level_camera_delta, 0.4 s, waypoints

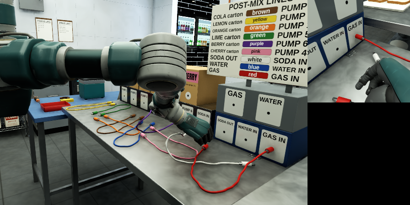R 195 315 784, 35 77 53, 84 0 -55, 13, tips 14 27 124, 15 68 126, 6 43 74, -10 40 66, -22 39 59. Base. Camera 1195, 1 23 97, 100 -3 0

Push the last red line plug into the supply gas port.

R512537519500500500500t500500500i500500500m500500500r500500500l501500499 B500500500
